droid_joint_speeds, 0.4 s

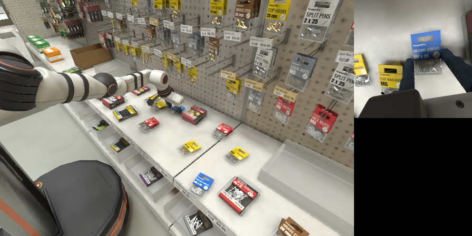R joints 56 -19 22 -10 -59 11, 619 -27 22, 34 12 -93, 13 -99 -8, 58. Torso joints 427. Camera 87 -697 582, 52 61 -60, 73 -68 -5

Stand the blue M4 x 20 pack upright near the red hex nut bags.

[-0.17, 0.04, 0.44, 0.13, -0.28, -0.14, 0.52, 0.000]
